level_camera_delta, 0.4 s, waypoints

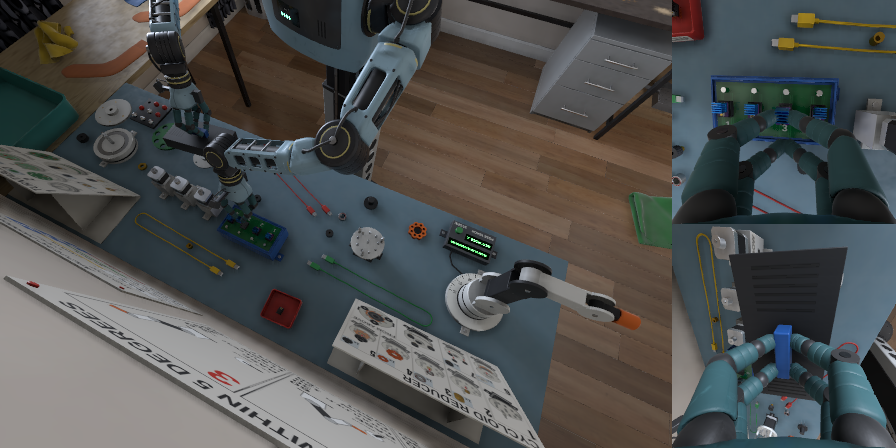R -413 703 619, -2 96 -28, 31 28 91, 9, tips 18 -14 130, 19 12 130, -19 12 130, -19 -13 130. L -276 796 385, -3 96 -28, -91 9 41, 6, tips 19 9 129, 19 -13 131, -19 -3 130, -19 6 130. Base. Camera 1684, 0 92 40, 100 0 0

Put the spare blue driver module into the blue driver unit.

R500500500500500500491t500528486i500456455m500455456r500545461 L500515500500500501494t500472482i500547455m500542456r500457457 B500500500
